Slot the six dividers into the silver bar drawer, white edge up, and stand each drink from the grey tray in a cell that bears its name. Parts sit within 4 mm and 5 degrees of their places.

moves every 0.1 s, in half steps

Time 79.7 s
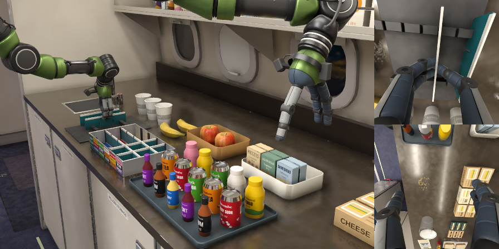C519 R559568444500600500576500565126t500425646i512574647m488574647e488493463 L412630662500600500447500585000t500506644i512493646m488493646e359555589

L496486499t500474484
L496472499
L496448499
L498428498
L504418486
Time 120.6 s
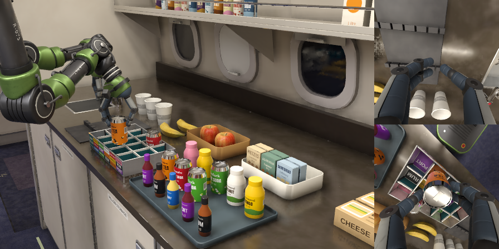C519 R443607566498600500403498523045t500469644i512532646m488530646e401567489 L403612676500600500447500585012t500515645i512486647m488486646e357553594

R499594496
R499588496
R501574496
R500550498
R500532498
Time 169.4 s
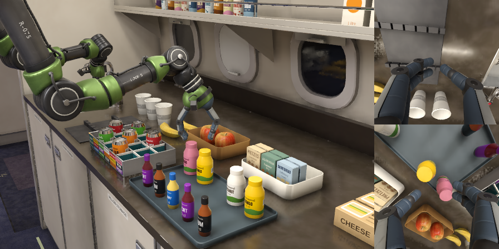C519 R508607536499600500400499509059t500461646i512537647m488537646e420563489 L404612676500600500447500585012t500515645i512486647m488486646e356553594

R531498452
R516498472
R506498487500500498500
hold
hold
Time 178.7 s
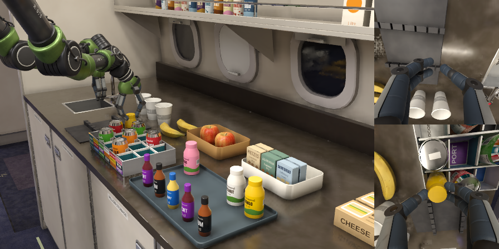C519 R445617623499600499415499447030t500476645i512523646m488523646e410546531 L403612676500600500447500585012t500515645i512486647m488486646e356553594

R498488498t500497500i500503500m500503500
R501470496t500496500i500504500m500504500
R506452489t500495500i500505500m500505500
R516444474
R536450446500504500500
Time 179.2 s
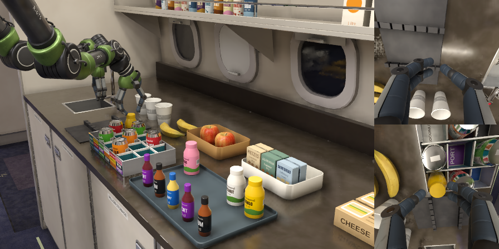C519 R446611621499600499415499447041t500470645i512528646m488529646e410548529 L403612676500600500447500585012t500515645i512486647m488486646e356553594

R557460421500508500500
R575476397500510500500i500501500
R584486386500510500500
R589494381500512500500
R589498379500512500500
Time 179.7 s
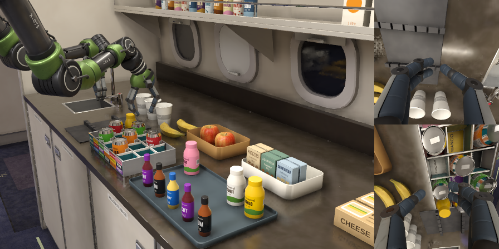C519 R461607601499600499412499453042t500470645i512529646m488529646e413556515 L404612676500600500447500585012t500515645i512486647m488486646e356553594

R589498379500512500500
R587498379500512498500
R589498379500512498500
R589498379500512498500
R589498377500512498500
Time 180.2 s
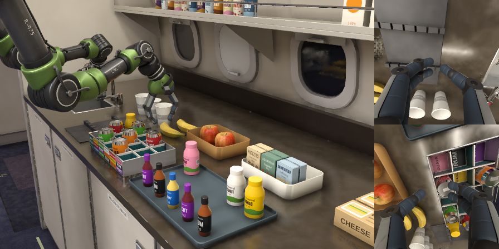C519 R479607577499600500408499461042t500470645i512529646m488529646e414562501 L403612676500600500447500585012t500515645i512486647m488486646e356553594

R589500377500512500500
R589500379500510500500
R587500381500510498500
R580498390498510498500
R568498404498510498500
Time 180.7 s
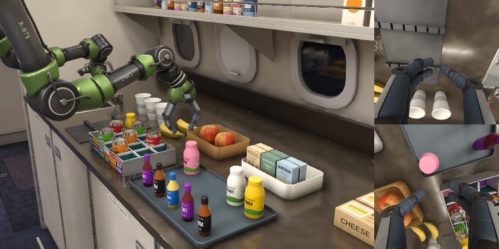C519 R497607554500600500405500468043t500470645i512529646m488529646e416564491 L404612676500600500447500585012t500515645i512486647m488486646e356553594

R552498428
R535498448
R518500470500502500500
R508498485500502500500
hold
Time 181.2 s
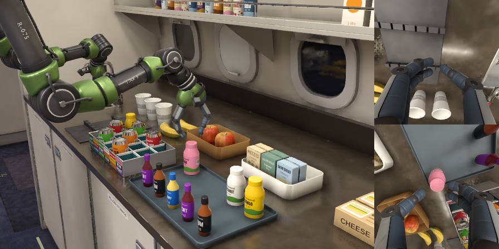C519 R503607546500600500404500470043t500470645i512529646m488529646e418564489 L404612676500600500447500585012t500515645i512486647m488486646e357553594

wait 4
R498500500
R498500502
hold
hold
hold
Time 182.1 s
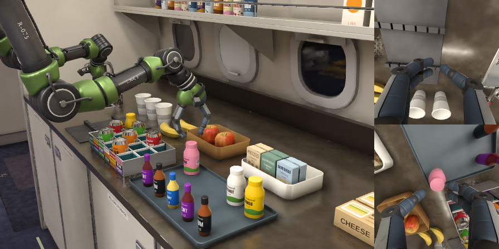C519 R503607546500600500404500471043t500470645i512529646m488529646e418564489 L404612676500600500447500585012t500515645i512486647m488486646e357553594

hold
R498508498
R498522498
R498540498
R498550498
R498548498
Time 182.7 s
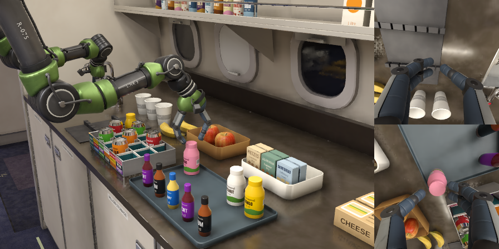C519 R503613546500600500404500471043t500470645i512529646m488529646e417564489 L404612676500600500447500585012t500515645i512486647m488486646e357553594

R498538498
R498522498
hold
hold
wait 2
Rt500507500i500492500m500492500
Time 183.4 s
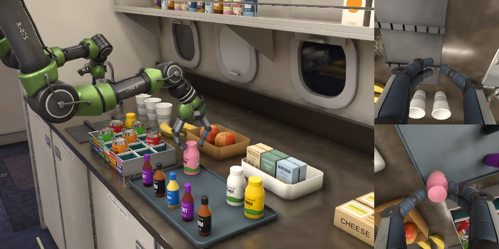C519 R503617546500600500404500471043t500470645i512529646m488529646e417564488 L404612676500600500447500585012t500515645i512486647m488486646e357553594

Rt500501500i500499500m500499500
Rt500507499i500495499m500495499
Rt500504500i500495500m500496500
Ri500496500
Rt500498501i500496501
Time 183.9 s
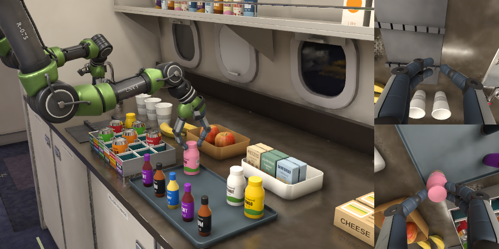C519 R503617546500600500404500471031t500475645i512523647m488523646e417564488 L404612676500600500447500585012t500515645i512486647m488486646e357553594

Rt500503500i500498500m500499500
Rt500510497i500494498m500494498
Rt500517494i500490496m500490497
Rt500517494i500489496m500489497
R498492500t500516494i500487496m500487496
R498480500t500515495
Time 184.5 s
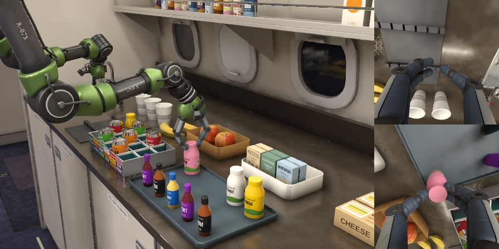C519 R503617546500600500404500471027t500478644i512522646m488522646e417564488 L404612676500600500447500585012t500515645i512486647m488486646e357553594

R494456503
R485430510
R468412526
R447402547
R429404565500500502500
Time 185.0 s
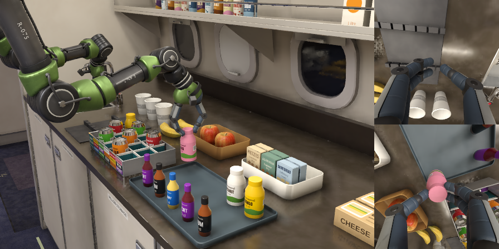C519 R499604550500600500404500471027t500478644i512522646m488522646e416564490 L404612676500600500447500585012t500515645i512486647m488486646e356553594

R415412577
R410426581
R415438579498500502500
R426454567
R443468549499500504500
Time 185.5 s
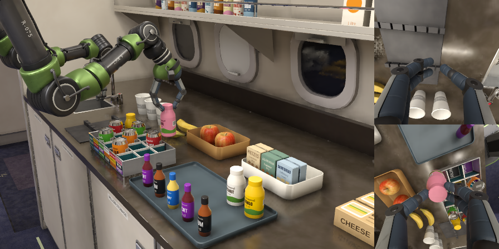C519 R482590565499600499404499471027t500478644i512522646m488522646e415563497 L404612676500600500447500585012t500515645i512486647m488486646e357553594

R463478531
hold
R491494505
hold
hold
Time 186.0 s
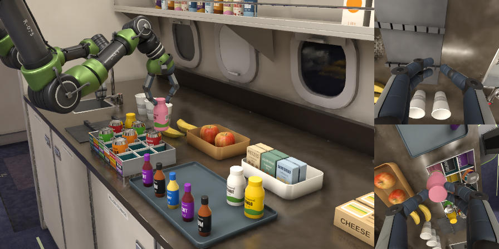C519 R478588570498600499404498471027t500478644i512522646m488522646e415562499 L404612676500600500447500585012t500515645i512486647m488486646e356553594

hold
R499510496
R499524496
R499552496500500498500
R498576498
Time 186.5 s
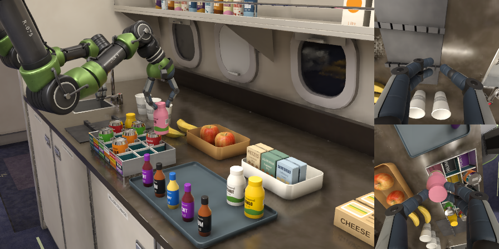C519 R478593570498600499404498471027t500478644i512522646m488522646e414563498 L404612676500600500447500585012t500515645i512486647m488486646e356553594

R498600498502500498500
R500612498
R498606498
R498590498
R498562498
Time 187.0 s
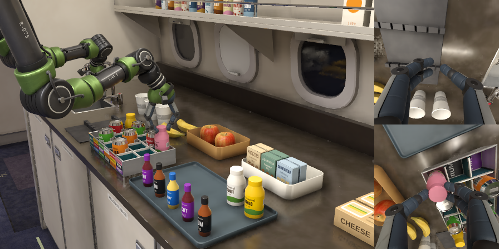C519 R478613570498600500404499471027t500478644i512522646m488522646e412564494 L404612676500600500447500585012t500515645i512486647m488486646e356553594

R498538498
R499518496
hold
hold
hold
R498500498t500511497i500490497m500490497
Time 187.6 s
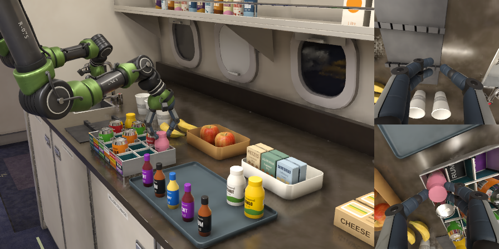C519 R478617570499600500404499471027t500478644i512522646m488522646e411564494 L404612676500600500447500585012t500515645i512486647m488486646e357553594

Rt500504499i500497499m500497499
R498502498t500499500i500501500m500501500
R498500498t500498500i500502500m500502500
R498488498t500497500i500503500m500503500
R500474498t500497500i500504500m500504500
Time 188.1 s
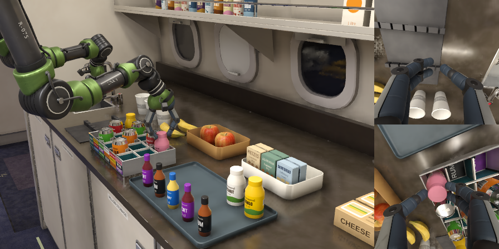C519 R478617570499600500404499471032t500475645i512524646m488524646e411564494 L404612676500600500447500585012t500515645i512486647m488486646e357553594

R505456491500502500500t500495500i500505500m500505500
R513448480500504500500
R533452454500510500500
R550462430500514500500
R567476406500518500500i500501500
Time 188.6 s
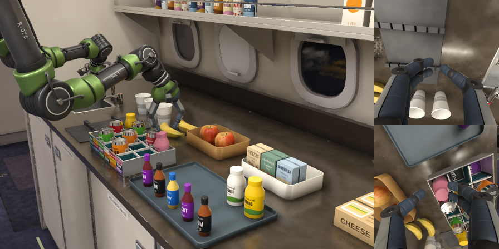C519 R483608563499600501403499476042t500470645i512529646m488529646e412565492 L403612676500600500447500585012t500515645i512486647m488486646e357553594

R579484396500522500500
R584492388498522500500t500499500
R584496386498524498500
R584498384498524498500
R584498384500524498500
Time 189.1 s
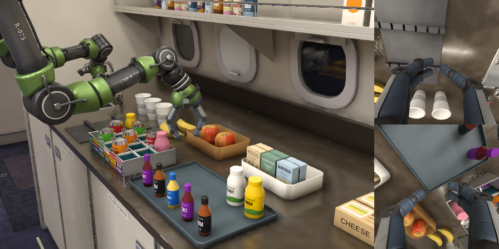C519 R500607540499600501400499492043t500469645i512529646m488529646e415565487 L404612676500600500447500585012t500515645i512486647m488486646e357553594

R584498384500524498500
R584498386498524498500
R584500386498524498500
R586498387498524500500
R584498386498522500500
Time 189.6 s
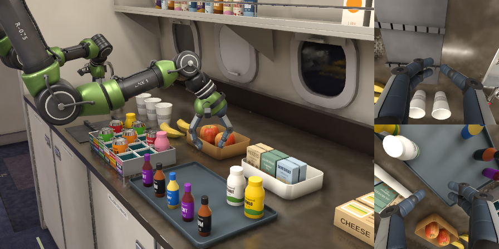C519 R517607518499600500400499508043t500469645i512529646m488529646e421564484 L404612676500600500447500585012t500515645i512486647m488486646e357553594

R584498388498522498500
R575498397498520498500
R562498412500518498500
R545498435500514498500
R530498456500510498500
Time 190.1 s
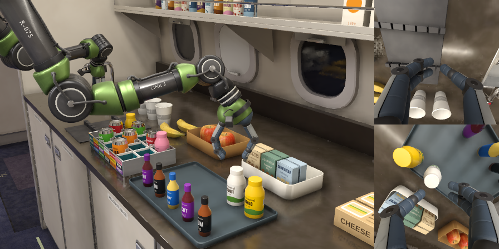C519 R531607500500600501402500521043t500469645i512529646m488529646e430561481 L404612675500600500447500585012t500515645i512486647m488486646e357553594

R515498476
hold
hold
R498498498
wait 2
R498510498
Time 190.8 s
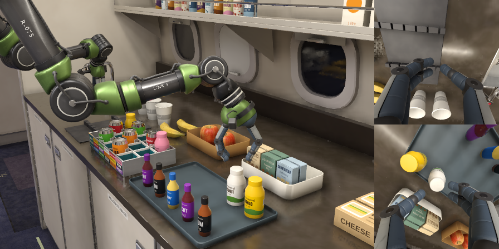C519 R533607497500600500403500522043t500469645i512529646m488529646e431561481 L404612675500600500447500585012t500515645i512486647m488486646e357553594

R500522498
R498540498
R498550498
R498548498
R498538500
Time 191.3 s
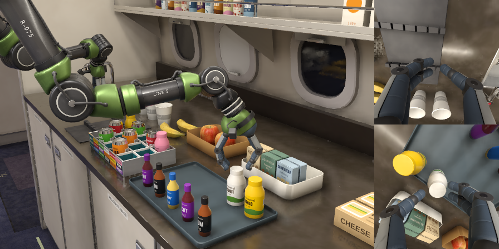C519 R533614497500600500403500522043t500469645i512529646m488529646e431561481 L404612675500600500447500585012t500515645i512486647m488486646e357553594

R498522500
hold
hold
hold
hold
Rt500507500i500492500m500492500
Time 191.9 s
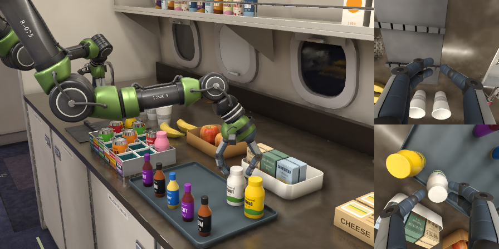C519 R533617497500600500403500522043t500470645i512529646m488529646e431561481 L404612675500600500447500585012t500515645i512486647m488486646e357553594

Rt500511500i500489500m500489500
Rt500502500i500499500m500500501
Rt500503499i500498499m500498499
Rt500509497i500494498m500493498
Rt500517494i500486496m500486495
Rm500487496
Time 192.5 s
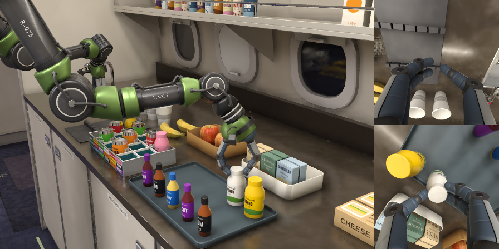C519 R533617497500600500403500522029t500477644i512523646m488523646e431561481 L404612675500600500447500585012t500515645i512486647m488486646e357553594

Rm500487496
R498490498
R498478498t500514496
R496454501
R493428505
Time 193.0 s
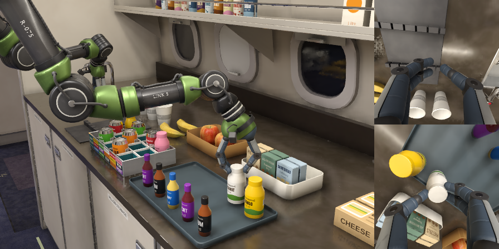C519 R533615497500600500403500522027t500478644i512522646m488523646e431561481 L404612675500600500447500585012t500515645i512486647m488486646e357553594

R483404520
R471388536
R453390560500500502500
R439404578
R426426597
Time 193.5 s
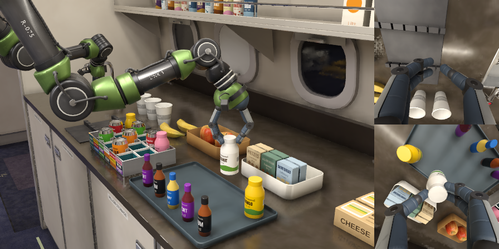C519 R528597504500600500403500522027t500478644i512522646m488523646e430561483 L404612675500600500447500585012t500515645i512486647m488486646e356553594

R419446608
R414464613
R412478615
R412488615
R412494615
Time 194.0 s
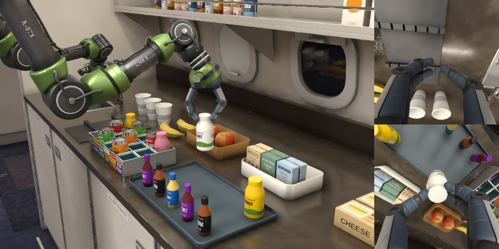C519 R511588528500600500403500522027t500478644i512522646m488523646e424562490 L404612676500600500447500585012t500515645i512486647m488486646e357553594

R411498617502500502500
R411498617
R411498617
R411498617
R411498617500500502500
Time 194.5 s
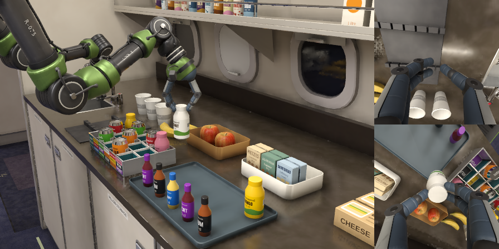C519 R493588552499600500403499522027t500478644i512522646m488523646e420562497 L404612676500600500447500585012t500515645i512486647m488486646e356553594

R412496615
R410498615
R412496615
R412498615502500502500
R414496615
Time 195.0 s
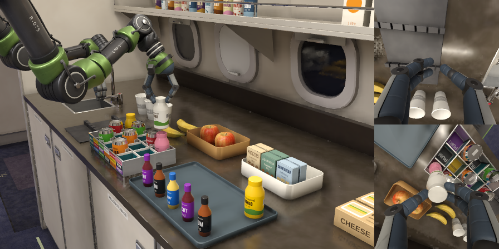C519 R478588574499600500403499523027t500478644i512522646m488522646e417558509 L404612676500600500447500585012t500515645i512486647m488486646e356553594

R419498606
R429496593
R444498571
R459496549
R474496527
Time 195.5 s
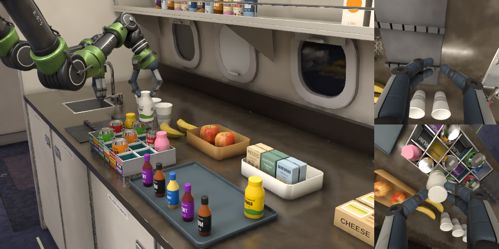C519 R463588594498600500403498523027t500478644i512522646m488523646e415553520 L403612676500600500447500585012t500515645i512486647m488486646e356553594

R486498512
hold
hold
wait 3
R501496496
R501496494
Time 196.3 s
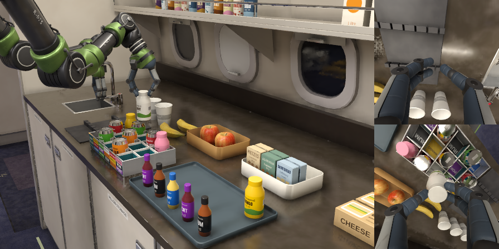C519 R461588596498600500403498523027t500478644i512522646m488523646e415552521 L403612676500600500447500585012t500515645i512486647m488486646e356553594

hold
hold
R501498496
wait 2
R500510498
R498524498
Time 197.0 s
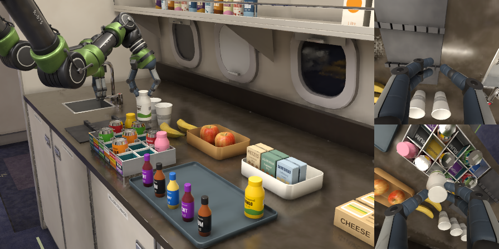C519 R461588596498600500403498523027t500478644i512522646m488523646e415552521 L403612676500600500447500585012t500515645i512486647m488486646e356553594

R499552496498500498500
R499576496
R501600496
R498612498
R499606496500500500500
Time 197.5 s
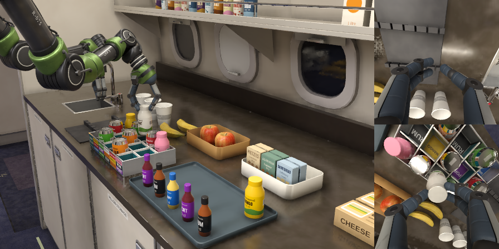C519 R461604596499600499403499523027t500478644i512522646m488523646e414553520 L403612676500600500447500585012t500515645i512486647m488486646e356553594

R499590496
R499562496
R499538496
R498518498
hold
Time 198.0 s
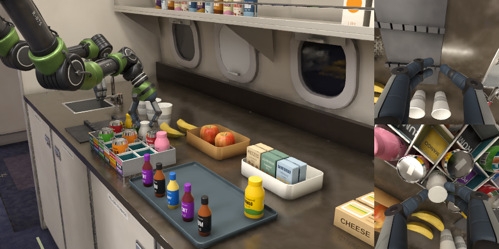C519 R461617596499600499403499523027t500478644i512522646m488523646e414553520 L403612676500600500447500585012t500515645i512486647m488486646e356553594

R500500498
hold
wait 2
R501500496t500511497i500490498m500491498
R499502496t500504499i500497499m500497499
Rt500499500i500501500m500501500
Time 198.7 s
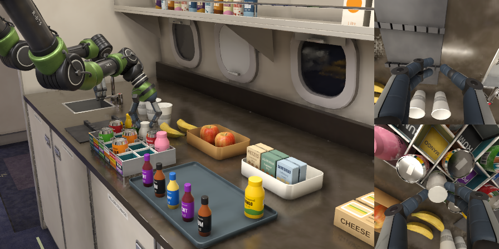C519 R461617596499600499403499523028t500478644i512522646m488523646e414553520 L403612676500600500447500585012t500515645i512486647m488486646e356553594

Rt500498500i500502500m500502500
R498488498t500497500i500503500m500503500
R501472496t500496500i500504500m500504500
R506454489
R513444478i500503500
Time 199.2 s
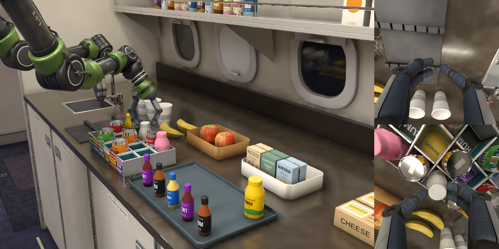C519 R462614596499600499403499522037t500473645i512527646m488527646e414554519 L404612676500600500447500585012t500515645i512486647m488486646e356553594

R533450450t500498500i500502500m500502500
R553460424i500502500
R570476401t500498500
R580486388t500498501
R583492380
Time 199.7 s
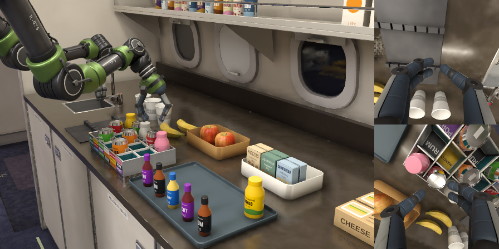C519 R470607584499600499403499523041t500471645i512529646m488529646e415558509 L403612676500600500447500585012t500515645i512486647m488486646e356553594

R583496378
R583498378
R583500378
R583500380500500498500
R583498380
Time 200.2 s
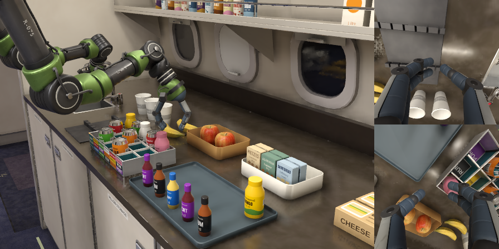C519 R489607558499600500403499522043t500469646i512529646m488529646e416563497 L404612676500600500447500585012t500515645i512486647m488486646e356553594

R583498378
R585498378
R583500378
R583500380
R583498380
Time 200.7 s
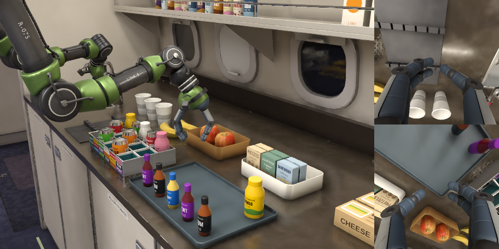C519 R506607534499600500403499522043t500469646i512529646m488529646e419564488 L404612676500600500447500585012t500515645i512486647m488486646e356553594

R583498380
R585498378
R583498380
R583498380
R583498380500500498500
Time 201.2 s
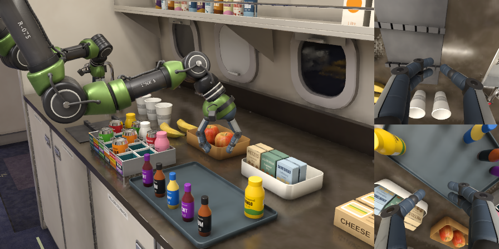C519 R523607510499600500403499522043t500469646i512529646m488529646e426563484 L404612676500600500447500585012t500515645i512486647m488486646e356553594

R583498380
R581498382
R573498391
R563498406
R546498430
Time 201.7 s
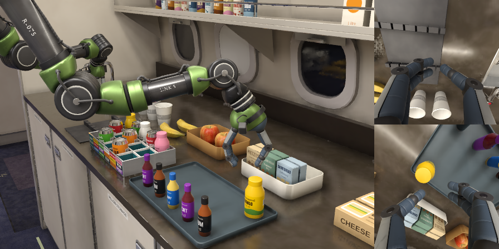C519 R539607488499600500403499522043t500469646i512529646m488529646e436559478 L404612675500600500447500585012t500515645i512486647m488486646e356553594

R531496450
R516496472
hold
R501498496
hold
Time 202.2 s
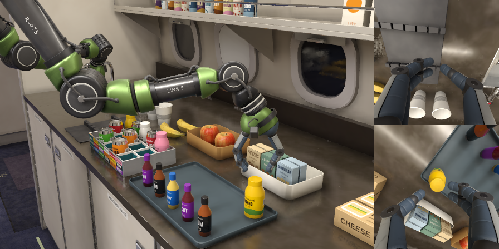C519 R543607481500600500403500522043t500469646i512529646m488529646e440557476 L404612675500600500447500585012t500515645i512486647m488486646e356553594

hold
hold
hold
R496498501
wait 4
R496508499
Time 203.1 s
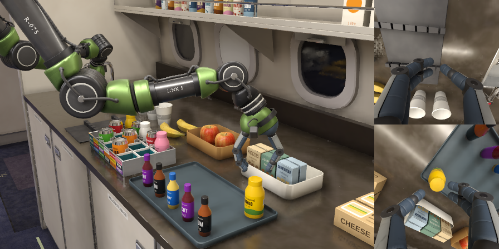C519 R543607482500600500403500522043t500469646i512529646m488529646e440557477 L404612675500600500447500585012t500515645i512486647m488486646e357553594

R496520499
R496540499
R498550500
R498548500
R498536500
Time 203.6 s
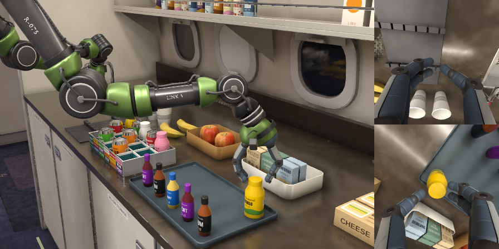C519 R543615482499600500403499522043t500469646i512529646m488529646e440557477 L404612675500600500447500585012t500515645i512486647m488486646e357553594

R496520499
hold
hold
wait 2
Rt500509500i500492500m500492500
Rt500502499i500499500m500499500
